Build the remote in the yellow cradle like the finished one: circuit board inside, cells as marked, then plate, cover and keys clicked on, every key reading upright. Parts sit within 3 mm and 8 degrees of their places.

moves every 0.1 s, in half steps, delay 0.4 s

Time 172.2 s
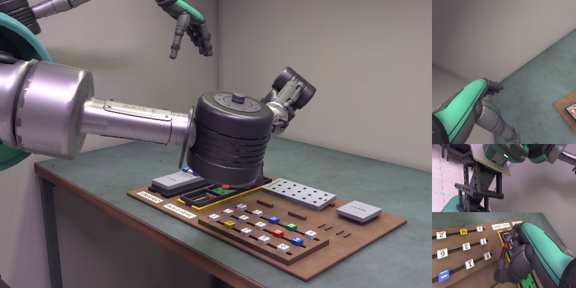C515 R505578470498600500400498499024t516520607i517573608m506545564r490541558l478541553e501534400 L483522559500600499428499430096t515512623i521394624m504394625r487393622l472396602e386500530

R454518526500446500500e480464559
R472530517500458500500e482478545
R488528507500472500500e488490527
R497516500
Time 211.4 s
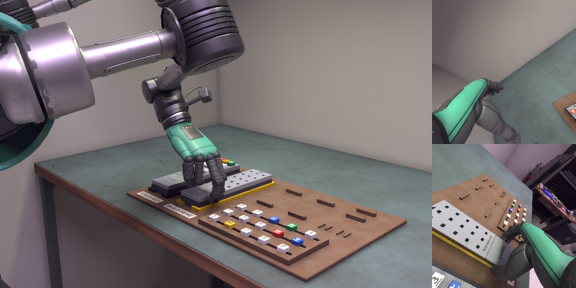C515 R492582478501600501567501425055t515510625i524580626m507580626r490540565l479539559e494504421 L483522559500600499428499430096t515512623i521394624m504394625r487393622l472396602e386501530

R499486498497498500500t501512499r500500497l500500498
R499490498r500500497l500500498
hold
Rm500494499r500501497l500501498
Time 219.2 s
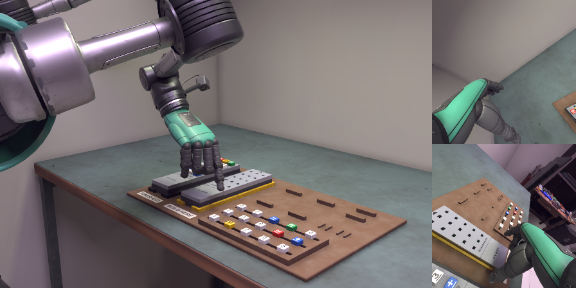C515 R491576478501600501567501426068t515491624i517604625m506545579r490540566l479539560e493500420 L483522559500600499428499430096t515512623i521394624m504394625r487393622l472396602e386501530

B484500500
B469500500
B460500500
B464500500
B478500500
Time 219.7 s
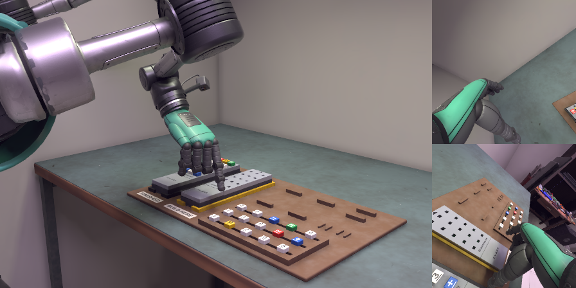C515 R491576477500600501567501426072t515488623i515606624m506544575r490540566l479539560e492500418 L483523559500600499428499430096t515512623i521394624m504394625r487393622l472396602e384501528

hold
hold
hold
hold
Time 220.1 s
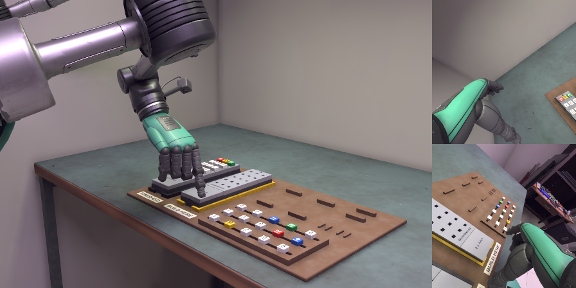C515 R479574466501600502567501426072t515488623i515606624m506544575r490540566l479539560e482499408 L471520547501600500428500430096t515512623i521394624m504394625r487393622l472396602e374500518

hold
R496496495
hold
hold
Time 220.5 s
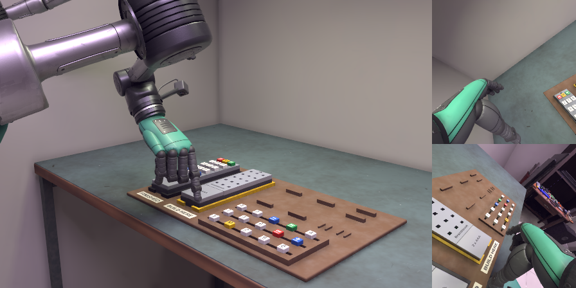C515 R481576468500600501567500426072t515488623i515606624m506544575r490540566l479539560e482500409 L473523549499600499428499430096t515512623i521394624m504394625r487393622l472396602e375501519

hold
hold
R499492498t500508501i500497501
R503486498500498500500t500514502i499491502
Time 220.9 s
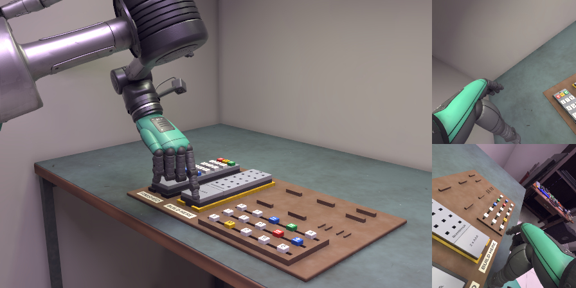C515 R480576467501600501567501426072t515488623i515606624m506544574r490540566l479539560e482500409 L472522548500600499428499430096t515512623i521394624m504394625r487393622l472396602e375501519

R521488488500488500500t500515500i499489502
R544494478500474500500t500513494i500487500
R564498468500458500500t500511488i500489494
R574498462500446500500t501511484i500490490
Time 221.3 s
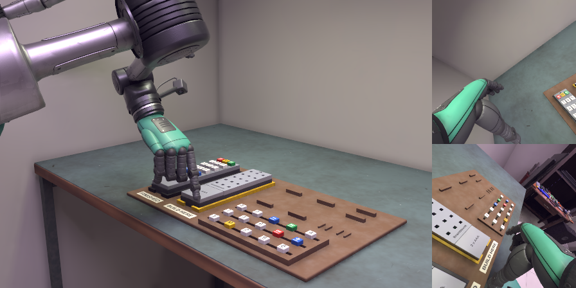C515 R480575467501600501567501426067t515492624i515604624m506544575r490540566l479539560e482499408 L472522548500600499428499430096t515512623i521394624m504394625r487393622l472396602e375501519

R576500460500438500500t501509487i501489483e522488406
R573500463500438500500t501511492i501490487e517492405
R568498467499438498500t501511497i502490492
R565498466500438497500t500505499i501490498e512524393
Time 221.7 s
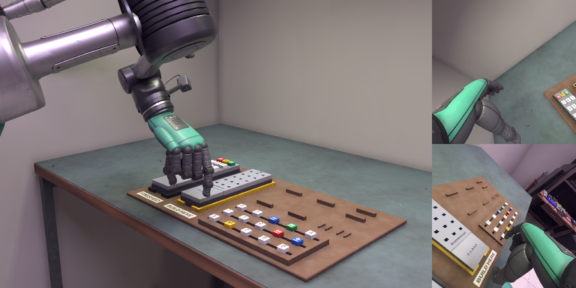C515 R490574462500600501582501443040t515510617i515587623m506544574r490540566l479539560e487497395 L472522548500600499428499430096t515512623i521394624m504394625r487393622l472396602e375501519

R565498466502436499500i501495500e507538393
R565500466500436500500t500499500i500496500e503552391
R568498467499438498500i500498500
R570502465500438497500t501501500
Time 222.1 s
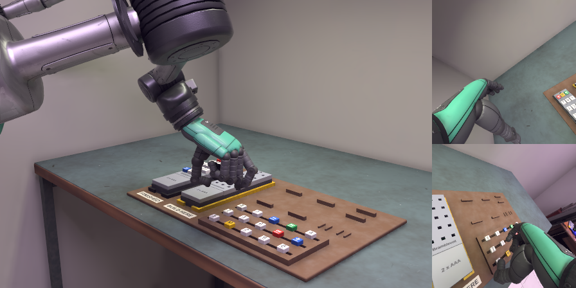C515 R504574454500600500599500484021t517523606i516574608m506544574r490540566l479539560e489498375 L472522548500600499428499430096t515512623i521394624m504394625r487393622l472396602e374500519

R574506465502438499500i500497499
R573518463502440499500t501509498i502491497m500500497r500500498l500500498
R553534471502450499500t500501500i500499500m500500499r500499500l501500500
R530544484502464499500t500501500i500502501m500500501l500500501
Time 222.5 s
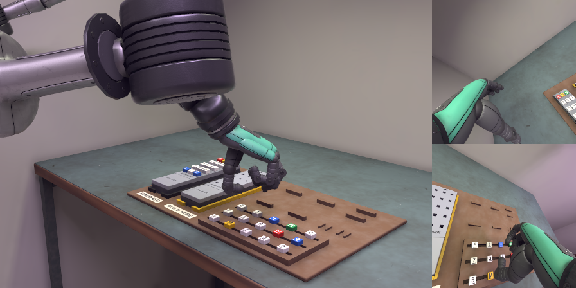C515 R518574447500600500596500529018t517523606i517569608m506544574r490540566l479539560e488507354 L472522548500600499428499430096t515512623i521394624m504394625r487393622l472396602e375501519

R512532493500480500500t500498501m500500502r500500501l500500501
hold
hold
hold
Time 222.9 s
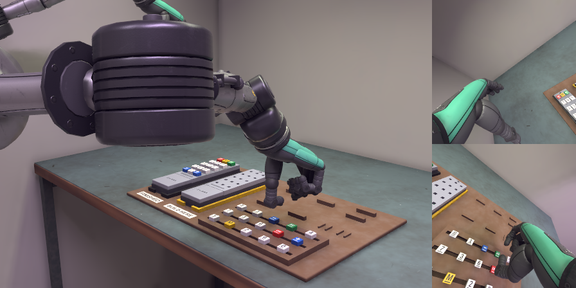C515 R531579440500600500578500563011t517527606i518564607m506543573r490540566l479539559e485512346 L472522548500600499428499430096t515512623i521394624m504394625r487393622l472396602e375501519

hold
hold
R498500501
R497500502
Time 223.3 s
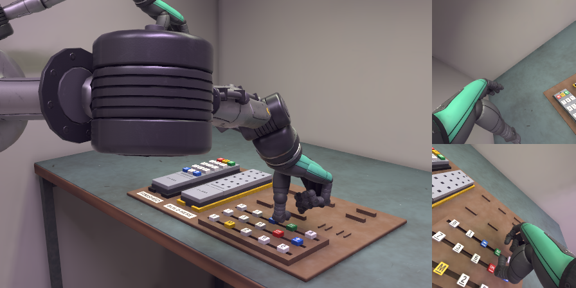C515 R532582440500600500574500567014t517526606i518568608m506543574r490540566l479539560e485513345 L472522548500600499428499430096t515512623i521394624m504394625r487393622l472396602e375501519

hold
R500500500
hold
hold
R496510501t500505500i500495500
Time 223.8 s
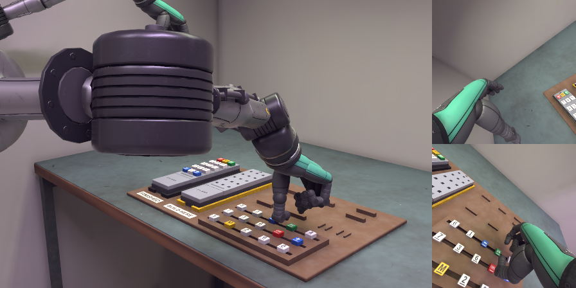C515 R531582440500600500574500567014t517526606i518568608m506543574r490540566l479539560e485513346 L472522548500600499428499430096t515512623i521394624m504394625r487393622l472396602e375501519

R492522503
R494524502i500495500
R498518501i501495500
R500508500500502500500t500501500i501495500
Rt500502500i501495500
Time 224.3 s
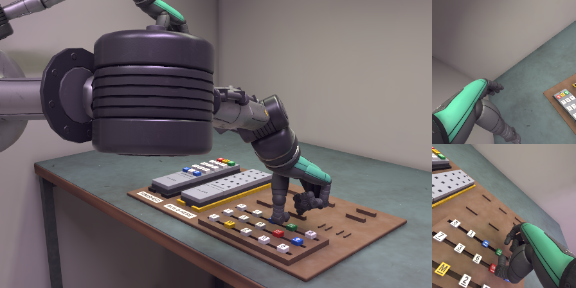C515 R531584441500600500574500567010t517529606i518564608m506543574r490540566l479539560e486513346 L472522548500600499428499430096t515512623i521394624m504394625r487393622l472396602e375501519

Rt500503500i500495500
Rt500504500i500495500
Rt500504500i500500499
Rt501501499i501497498m500500499r500500499
